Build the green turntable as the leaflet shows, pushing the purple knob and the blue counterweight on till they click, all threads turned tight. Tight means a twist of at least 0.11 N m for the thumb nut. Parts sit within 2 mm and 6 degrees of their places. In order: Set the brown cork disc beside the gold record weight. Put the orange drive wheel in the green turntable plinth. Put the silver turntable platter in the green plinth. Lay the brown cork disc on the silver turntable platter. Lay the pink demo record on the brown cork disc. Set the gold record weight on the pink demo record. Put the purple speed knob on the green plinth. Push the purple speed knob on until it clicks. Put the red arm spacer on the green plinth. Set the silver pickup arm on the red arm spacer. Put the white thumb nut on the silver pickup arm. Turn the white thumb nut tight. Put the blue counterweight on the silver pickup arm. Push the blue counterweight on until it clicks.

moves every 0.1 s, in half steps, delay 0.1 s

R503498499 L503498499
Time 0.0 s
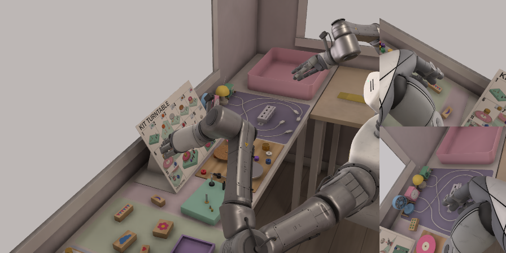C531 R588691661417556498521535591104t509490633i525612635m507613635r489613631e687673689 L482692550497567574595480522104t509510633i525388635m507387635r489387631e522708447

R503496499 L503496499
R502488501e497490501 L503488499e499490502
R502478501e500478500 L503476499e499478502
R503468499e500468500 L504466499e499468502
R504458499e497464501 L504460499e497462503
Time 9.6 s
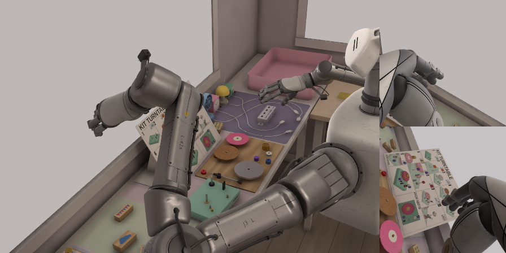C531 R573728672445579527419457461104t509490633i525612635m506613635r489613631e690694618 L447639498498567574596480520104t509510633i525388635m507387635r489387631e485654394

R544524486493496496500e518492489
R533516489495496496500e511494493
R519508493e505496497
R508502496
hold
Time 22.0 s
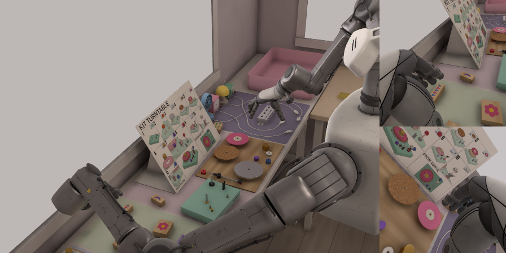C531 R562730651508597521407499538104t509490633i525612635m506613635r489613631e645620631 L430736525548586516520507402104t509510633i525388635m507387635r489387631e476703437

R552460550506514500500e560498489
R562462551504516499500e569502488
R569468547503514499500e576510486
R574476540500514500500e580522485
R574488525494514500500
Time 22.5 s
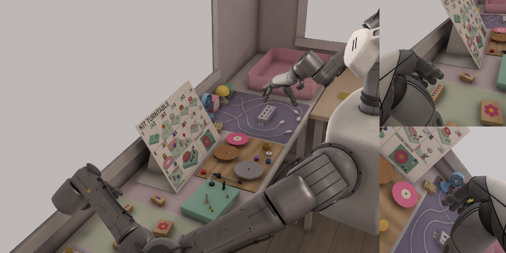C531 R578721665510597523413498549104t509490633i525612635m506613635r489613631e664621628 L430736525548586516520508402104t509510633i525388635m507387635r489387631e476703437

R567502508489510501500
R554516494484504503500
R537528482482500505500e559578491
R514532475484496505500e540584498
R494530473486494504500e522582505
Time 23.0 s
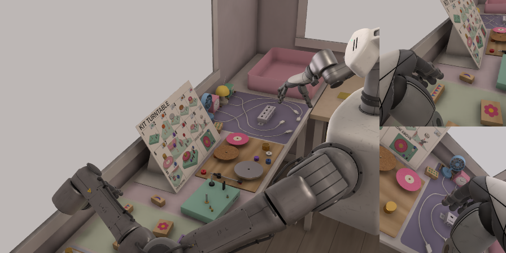C531 R591725664508599509415501553104t509490633i525612635m506613635r489613631e687639623 L430736525548586516520507402104t509510633i525388635m507387635r489387631e476703437

R480528477489492503500e503582511
R466522481491490501500e493586517
R453518483494488500500e474584523
R444514485496486499500e461578525
R436510482498484499500 Le499502504
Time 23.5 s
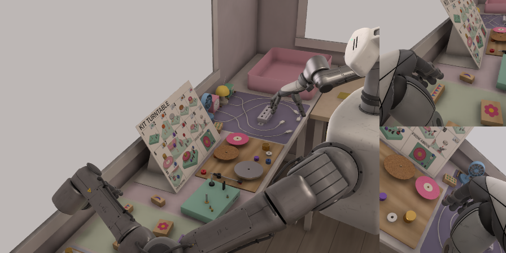C531 R582733659506600501411505545104t509490633i525612635m506613635r489613631e688661626 L430736525548586516520507402104t509510633i525388635m507387635r489387631e476703437

R430506476499482497500
R428504469499480497500
R427496467501478498500e430540529
R427494465501478496500e427534527
R432490464501478496500e425526525
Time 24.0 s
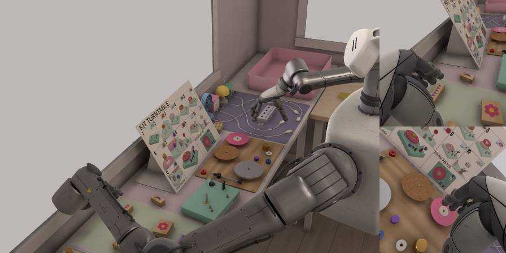C531 R563735652509600501404508527104t509490633i525612635m506613635r489613631e673676634 L430736526548586516520507402104t509510633i525388635m507387635r489387631e476703437

R436488463503478497500e431522520
R444488466503480497500e436516518
R451486468503482497500e441510515
R459486470503482497500e446506513
R466488475503486497500e451504510
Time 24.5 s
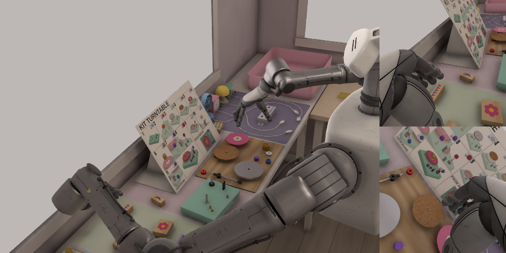C531 R547732643513599506401512509104t509490633i525612635m506613635r489613631e655681640 L430736525548586516520507402104t509510633i525388635m507387635r489387631e476703437

R476490482503490499500
R485492487502494501500
R494496492500496500500
L503498499
hold
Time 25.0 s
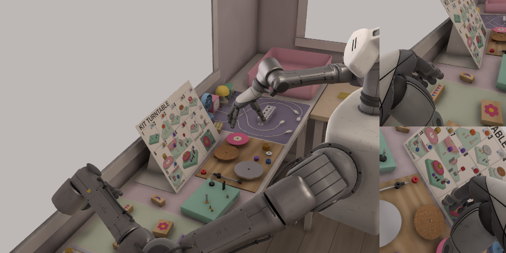C531 R541730640514599508401514501104t509490633i525612635m506613635r489613631e648681641 L430736525548586516520507402104t509510633i525388635m507387635r489387631e476703437

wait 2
Rr500495501
Rr499471498
Ri501500500r499437474
Rr501440447
Rr505468448
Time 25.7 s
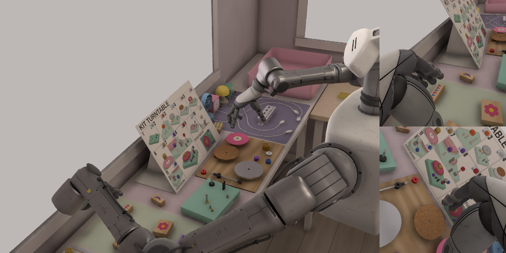C531 R541730640514599508401514501104t509490633i525612635m506613635r484560617e648681641 L430736525548586516520507402104t509510633i525388635m507387635r489387631e476703437

Rr502494471
Rr500499492
Rr500499495
R501496498501498498500t501505501i500497501m500497500
R499494497501492496500t501508501i500493501m500494500
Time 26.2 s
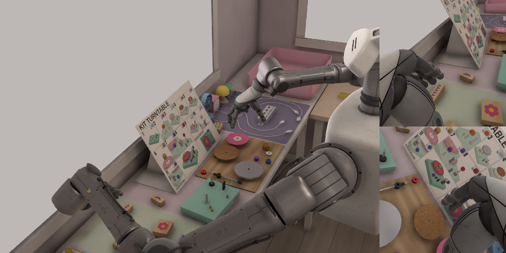C531 R541730640514599508401514501104t509490633i526612635m506613635r489543573e648681641 L430736525548586516520507402104t509510633i525388635m507387635r489387631e476703437

R495494496499486496500t502510500i500490500m500491500
R490498497498482493500t502510500i500490499m500490500
R489504496499478491500t502510500i500491499m500489500
R487510494501476490500t502510500i500491500m500489500
R485512493501474490500t502510500i500490500m500489500
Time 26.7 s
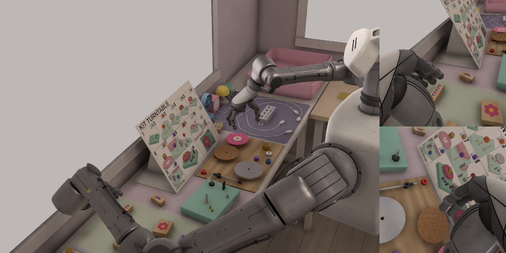C531 R539730639519598510403520485075t511506634i526597635m506598635r489543572e642680642 L430736525548586516520507402104t509510633i525388635m507387635r489387631e476703437

R485514495501474490500t502510500i500490500m500489500
R485518493500474492500t502510500i500490500m500489500
R485518493502476492500t502509500i500490500m500490500
R485520493503476490500t501509500i500489500m500490500
R485518493503474490500t501509500i500489500m500490500
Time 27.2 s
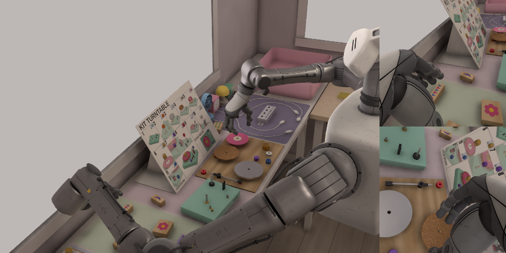C531 R535735638524595517412529463043t514521634i526580635m506580635r489543571e632682643 L430736525548586516520507402104t509510633i525388635m507387635r489387631e476703437

R485522493503474490500t501509500i500489500m500489500
R485522493505476491500t501509500i500495500m500495500
R485524493505476491500t500503500i500496500m500495500
R485522493505474491500t500503500i500498500
R483524493504474493500t500507498i499495499m500495498r500501499
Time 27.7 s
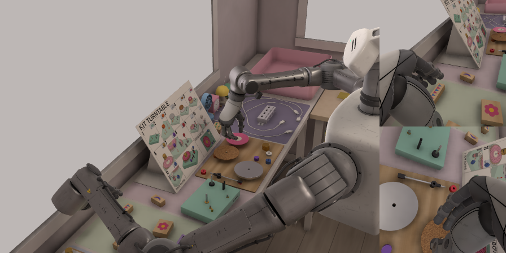C531 R530742637528592527426538444020t516532634i526569635m506569635r489543571e622684642 L430736525548586516520507402104t509510633i525388635m507387635r489387631e476703437

R483522493506476494500t500499500i500499500m500499500r500501500
R485524493506476494500t500501500i500499500m500499500
R485524493506474494500t501512496i499494498m500494498r500500498
R485524493509474492500t500500501i500501500m500501500r500499500
R486526491509474492500
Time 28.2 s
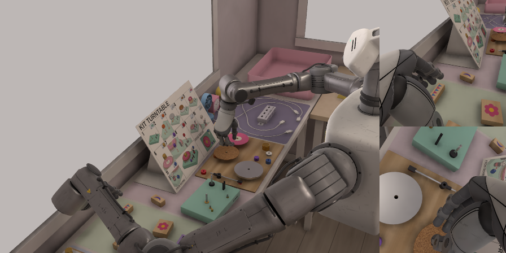C531 R525749636527589538445546431006t517541632i525563634m506563634r489544570e612687640 L430736525548586516520507402104t509510633i525388635m507387635r489387631e476703437

R486526491506474494500r500500501
R487524494508476494500
R487524494508476496500t500499500
R487526494508474496500
R486526491508474496500
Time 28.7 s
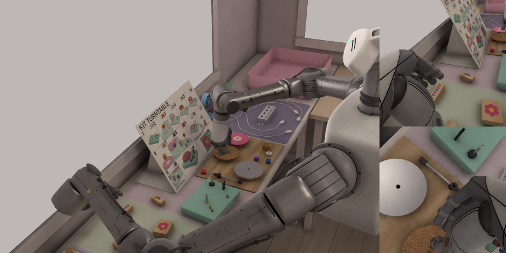C531 R521756635521584550465554424017t516534635i525567635m506567635r489543571e603689637 L430736525548586516520507402104t509510633i525388635m507387635r489387631e476703437

R487522494508478496500
R491518495507482498500
R493514496507486498500
R495510496504492499500
hold
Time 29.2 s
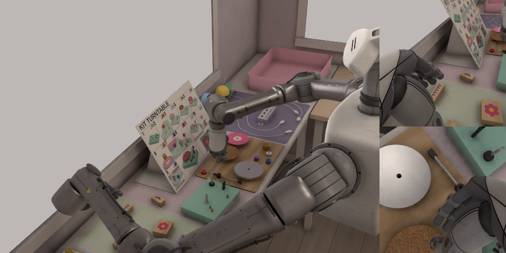C531 R517762634515580559481560423017t516534635i525567635m506567635r489544571e597691634 L430736525548586516520508402104t509510633i525388635m507387635r489387631e476703437

hold
hold
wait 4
R505524504500498500500
R508546509
R509540518498498499500
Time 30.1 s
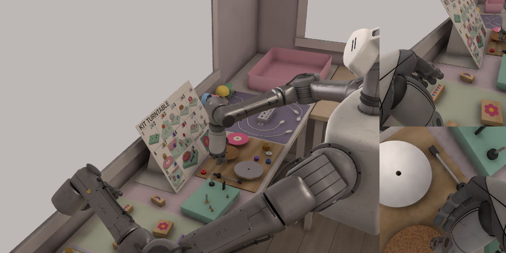C531 R517766635514580559482560422017t516534635i525567635m506567635r489544571e597693633 L430736525548586516520508402104t509510633i525388635m507387635r489387631e476703437

R509520526500498500500
R508504521509500499500
R505496510516500497500
R503492499525500495500
R500492494531500493500
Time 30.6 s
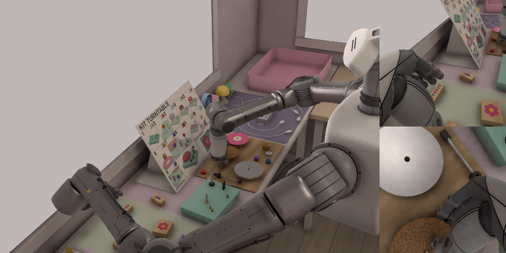C531 R519769640516575565484567427017t516534635i525567635m506567635r489544571e596695632 L430736525548586516520508402104t509510633i525388635m507387635r489387631e476703437

R500492494536500492500
R500492494536500492500
R500492492536498492500
R500492492533498494500
R502494494529500494500
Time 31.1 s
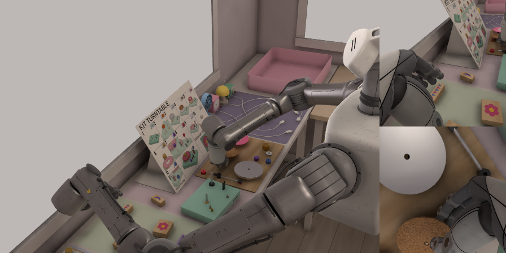C531 R518767639520549585490587453017t516534635i525567635m506567635r489544571e590696629 L430736525548586516520507402104t509510633i525388635m507387635r489387631e476703437

R501496496523500494500
R501496498513500498500
hold
hold
Rt500503500i500499500m500499500
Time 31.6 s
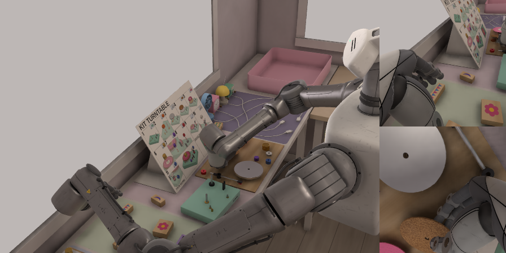C531 R518765638521536591492593465017t516534635i525567635m506567635r489544571e585697626 L430736525548586516520508402104t509510633i525388635m507387635r489387631e476703437

Rt501506500i500496500m500496500
hold
Rt501505500i500496500m500496500
Rt501505500i500496500m500496500
Rt501505500i500496500m500496500
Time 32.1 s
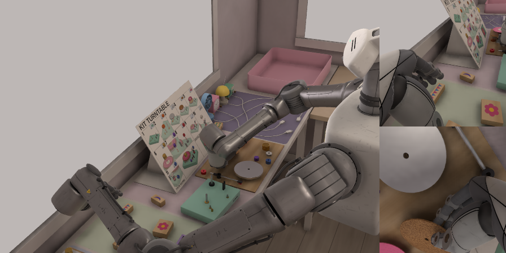C531 R518765638521536591492593465006t517540635i525563635m506563635r489544571e585697626 L430736525548586516520508402104t509510633i525388635m507387635r489387631e476703437

Rt501505500i500495500m500495500
Rt500500499i500495500m500495500
Rt500503498i500499499m500499499
Rt501509497i499498498m500499498r500500499
Rt502514496i499498499m500498498r500500497
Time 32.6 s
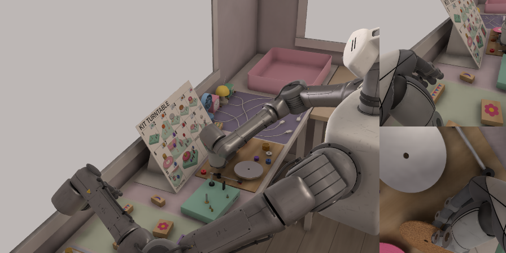C531 R518765638521536591492593465000t517542634i526559635m506559635r489544571e585697626 L430736525548586516520508402104t509510633i525388635m507387635r489387631e476703437

Rt501513496i499496498m500496498
R504496501t501511497i499494498m500495498r500500497e494492500
R504478501t501510497r500500497
R506460502500502500500t501510497r500500497
R515460507500514500500t501510496r500500497
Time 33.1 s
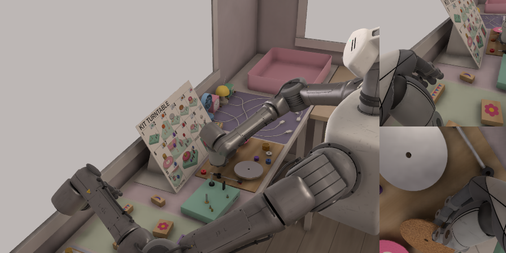C531 R518762638521536591492593465000t518545634i526560635m507560635r489544566e585695626 L430736525548586516520508402104t509510633i525388635m507387635r489387631e476703437

R525470514498524499500
R533482521498532499500t501510496r500501497
R543490524500536500500
R549496526500536500500
R550500528499536502500t501510497r500501498
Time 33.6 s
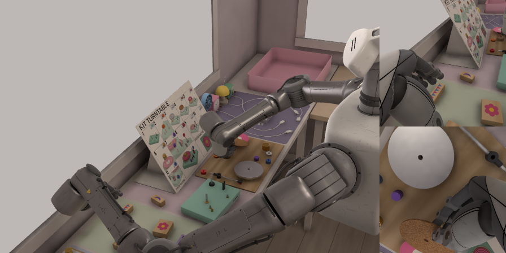C531 R527757643543536582483593468000t518545634i526560635m507559635r489545562e588693629 L430736525548586516520508402104t509510633i525388635m507387635r489387631e476703437

R550504528499536502500
R552506529500536500500
R551506531500536500500t501510496r500501499
R553510531500536500500
R551512531500534500500
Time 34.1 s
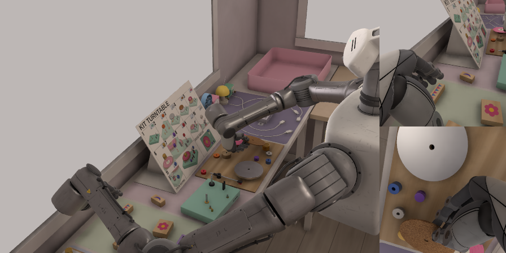C531 R542759650568537563473593475000t518545634i526560635m507559635r489546560e595694632 L430736525548586516520508402104t509510633i525388635m507387635r489387631e476703437

R551514526499532502500
R542512521499526502500
R529510515500516500500
R515506507500508500500
hold
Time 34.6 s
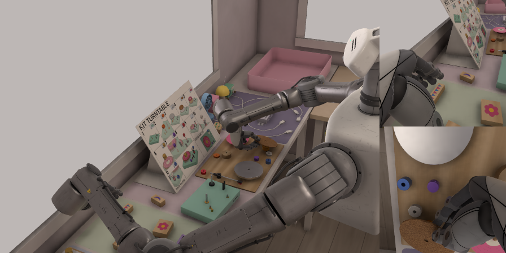C531 R553762655581538545467593481000t518545634i526560635m507559635r489546560e602696634 L430736525548586516520508402104t509510633i525388635m507387635r489387631e476703437

hold
hold
hold
R504502501498498499500t501509497
R504506501496498499500t501508498i499495498m499496498
R502510501496498499500t501507498i499496498m499497498
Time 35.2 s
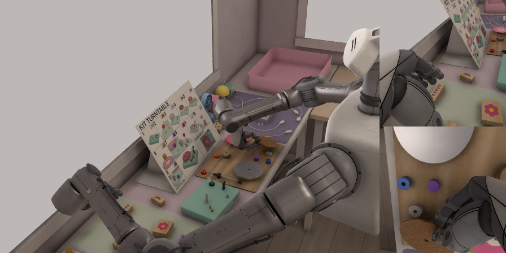C531 R553763655581538545467593480000t518544634i526560635m507559635r489546560e602696634 L430736525548586516520508402104t509510633i525388635m507387635r489387631e476703437

R503510499t501505499i499497499m500498499
Rt500502499i500499500m500499500
Rt500500499i500500501m501500500
R502498501i500501500m500501500
Rt500499500
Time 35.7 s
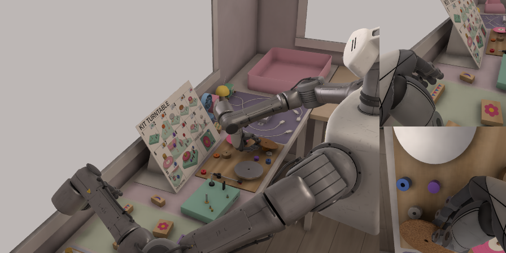C531 R553765655581538545468592479001t517543634i526560636m507560635r489546560e602697633 L430736525548586516520508402104t509510633i525388635m507387635r489387631e476703437

Ri500501499m500501500
Rt500497500i500503500m500503500
hold
Rt500497500i500501500m500501500r500499504
Rr500497506
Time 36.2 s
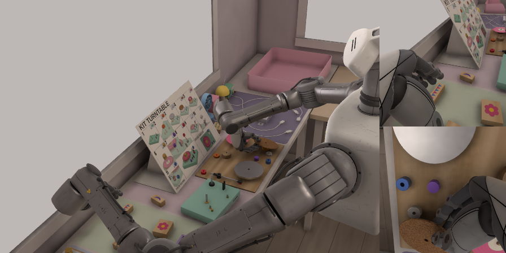C531 R553765656581538545468592479007t517540634i526564635m507563635r489546560e602697633 L430736525548586516520507402104t509510633i525388635m507387635r489387631e476703437

R503498499497500501500t499497500i500501500m500501500r500498508
R504498499498500506500t499494500i500505500m500505500r500499506
R504498499500502508500t499494500i500506500m500506500r500500505
R506500502499502510500
R506500502496502511500
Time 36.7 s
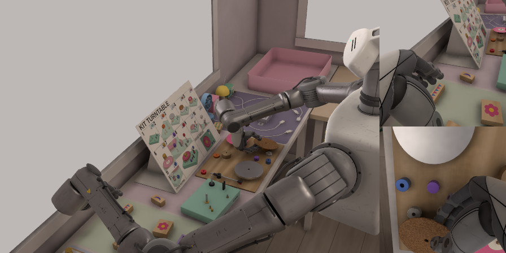C531 R553765655579542544464591478018t516534634i526568635m507568635r489544570e604697634 L430736525548586516520508402104t509510633i525388635m507387635r489387631e476703437

R506502502493502517500t500499500
R504504499489500522500
R506506502485500527500
R508506502485500529500e546494512
R508506502485500529500
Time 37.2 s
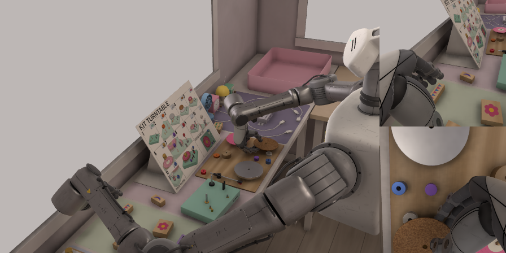C531 R554767656570560539447580471021t516532634i526569635m507569635r489544571e613696636 L430736525548586516520508402104t509510633i525388635m507387635r489387631e476703437

R506506502483500528500
R503506499487500523500
R495502496490500518500
R488494492
R483482488
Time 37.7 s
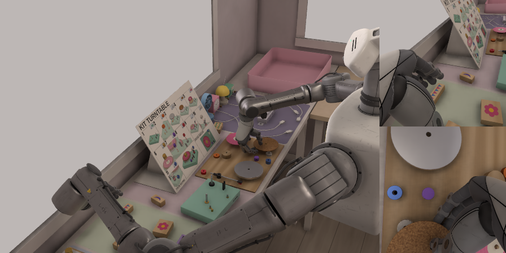C531 R553769655555578531432563462021t516532634i526569635m507569635r489544571e625696638 L430736525548586516520507402104t509510633i525388635m507387635r489387631e476703437

R486468490
R492460493
R499472497
hold
hold
